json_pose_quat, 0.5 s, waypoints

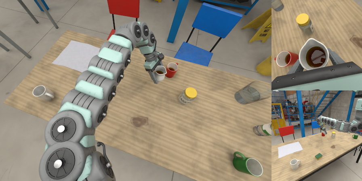R 676 112 910, -2 -50 -87, -100 5 0, 75. Base. Camera 272 32 1536, 36 22 -91, 53 -85 0
{"arm": {"position": [0.676, 0.112, 0.910], "rotation": [0.187, 0.665, -0.700, 0.179], "gripper": 0.075}, "base": [0.000, 0.000, 0.000]}

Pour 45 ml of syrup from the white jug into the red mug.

{"arm": {"position": [0.675, 0.112, 0.911], "rotation": [0.186, 0.666, -0.700, 0.179], "gripper": 0.065}, "base": [0.082, 0.031, 0.077]}
